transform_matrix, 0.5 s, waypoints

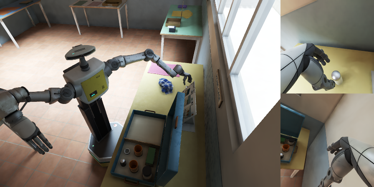R 439 -511 653, 0 0 -100, 100 0 0, 104, tips 9 -10 133, 25 112 135, 7 113 135, -11 113 131. L 559 844 116, 24 -9 -97, -33 -94 1, 56, tips 13 -15 135, 25 -87 135, 7 -87 136, -12 -87 131. Base. Camera 1061 -474 1326, -48 51 -71, 76 64 -5
right matrix: -0.001 1.000 -0.002 0.439 1.000 0.001 0.000 -0.511 0.000 -0.002 -1.000 0.653; gripper: 0.104; thumb: 0.009 -0.010 0.133; index: 0.025 0.112 0.135; middle: 0.007 0.113 0.135; ring: -0.011 0.113 0.131
left matrix: 0.912 -0.332 0.240 0.559 -0.319 -0.943 -0.091 0.844 0.257 0.006 -0.966 0.116; gripper: 0.056; thumb: 0.013 -0.015 0.135; index: 0.025 -0.087 0.135; middle: 0.007 -0.087 0.136; ring: -0.012 -0.087 0.131
base: 0.000 0.000 0.000

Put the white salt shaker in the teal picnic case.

right matrix: -0.001 1.000 -0.001 0.439 1.000 0.001 0.001 -0.510 0.001 -0.001 -1.000 0.653
left matrix: 0.911 -0.332 0.245 0.567 -0.321 -0.943 -0.086 0.840 0.259 0.000 -0.966 0.077; gripper: 0.049; thumb: 0.013 -0.020 0.135; index: 0.025 -0.083 0.135; middle: 0.007 -0.083 0.136; ring: -0.012 -0.084 0.131
